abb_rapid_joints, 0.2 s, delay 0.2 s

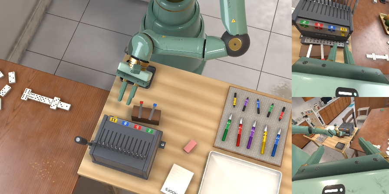R joints 27 31 -6 136 -122 92 -38, 380 -97 383, 27 90 -33, 94 -31 -9, 110. L joints 31 49 -55 109 21 -87 -67, 515 334 101, 73 34 -60, 45 -89 4, 22. Torso joints 406. Camera 785 836 1361, -24 -34 -91, -79 62 -2
T_ROB_R: MoveAbsJ [27.3,30.9,-5.8,135.9,-121.8,91.5,-37.9], vmax, fine, tool0;
T_ROB_R: g_MoveTo 110.0;
T_ROB_L: MoveAbsJ [30.6,49.4,-55.3,108.6,21.4,-87.4,-66.6], vmax, fine, tool0;
T_ROB_L: g_MoveTo 21.9;
Set_torso [405.5];

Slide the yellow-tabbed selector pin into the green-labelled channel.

T_ROB_R: MoveAbsJ [27.2,30.9,-5.8,135.8,-121.8,91.5,-38.0], vmax, fine, tool0;
T_ROB_L: MoveAbsJ [32.8,42.4,-54.2,101.2,23.9,-93.7,-65.2], vmax, fine, tool0;
